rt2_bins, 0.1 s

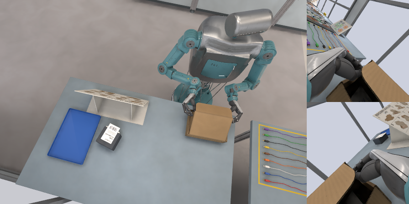R 496 -150 1002, 88 46 -16, 46 -89 1, 1, tips 15 37 124, 21 53 126, 5 53 125. L 498 95 1002, 86 -47 -17, -48 -88 -1, 0, tips 15 -37 124, 21 -52 126, 5 -53 125. Base. Camera 911 -371 2056, -39 -4 -92, -16 99 3

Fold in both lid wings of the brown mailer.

0 128 128 129 128 128 128 255 128 128 128 128 128 128 128 128 128 129 128 129 128 128 128 254 128 128 128 128 128 128 128 128 128 128 128 128
